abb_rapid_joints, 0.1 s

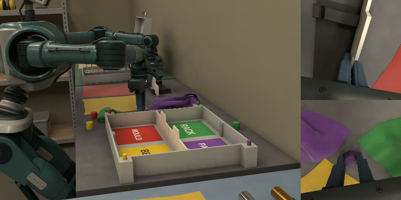R joints 92 42 -99 111 -91 83 -81, 419 -153 20, 0 0 -100, -50 -87 0, 23. L joints 90 37 -94 81 91 -87 -45, 536 203 33, -1 0 -100, -100 0 1, 3. Torso joints 307. Base. Camera 199 -1479 401, 18 95 -25, 98 -20 -4
T_ROB_R: MoveAbsJ [91.9,42.3,-98.6,111.1,-91.2,82.5,-81.3], vmax, fine, tool0;
T_ROB_R: g_MoveTo 22.5;
T_ROB_L: MoveAbsJ [89.8,36.8,-93.7,81.4,90.7,-86.6,-45.3], vmax, fine, tool0;
T_ROB_L: g_MoveTo 3.3;
Set_torso [307.0];
Set_base [0.0,0.0,0.0];

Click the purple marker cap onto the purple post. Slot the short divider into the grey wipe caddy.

T_ROB_R: MoveAbsJ [92.3,42.6,-97.0,111.4,-90.3,84.2,-81.3], vmax, fine, tool0;
T_ROB_R: g_MoveTo 0.0;
T_ROB_L: MoveAbsJ [91.6,36.9,-94.3,81.7,91.9,-87.2,-45.3], vmax, fine, tool0;
T_ROB_L: g_MoveTo 0.3;
Set_torso [309.2];
Set_base [0.0,-0.1,0.0];
